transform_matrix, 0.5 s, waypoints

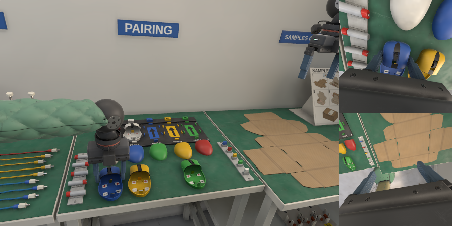R 644 -439 332, 0 0 -100, 0 -100 0, 110. L 641 224 17, 0 0 -100, -1 -100 0, 62. Base. Camera 123 217 494, 85 -27 -45, -26 -96 8
right matrix: 1.000 0.001 -0.002 0.644 0.001 -1.000 0.002 -0.439 -0.002 -0.002 -1.000 0.332; gripper: 0.110
left matrix: 1.000 -0.007 0.000 0.641 -0.007 -1.000 0.002 0.224 0.000 -0.002 -1.000 0.017; gripper: 0.062
base: 0.000 0.000 0.000

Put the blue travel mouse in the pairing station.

right matrix: 1.000 0.001 -0.001 0.644 0.001 -1.000 0.001 -0.438 -0.001 -0.001 -1.000 0.332
left matrix: 1.000 -0.008 0.001 0.688 -0.008 -1.000 0.000 0.190 0.001 0.000 -1.000 0.066; gripper: 0.057
